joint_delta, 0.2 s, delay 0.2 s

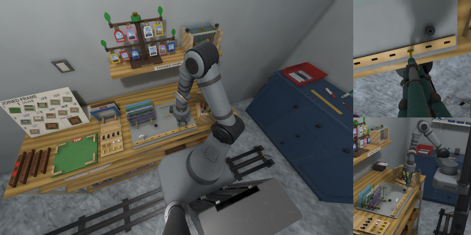R joints 56 -80 34 136 0 10 -11, 391 -20 115, 1 1 -100, 50 -87 -1, 11. Torso joints 861. Camera 7 145 861, 50 -18 -84, -34 -94 0

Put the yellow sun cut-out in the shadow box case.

R464561292492422751451489
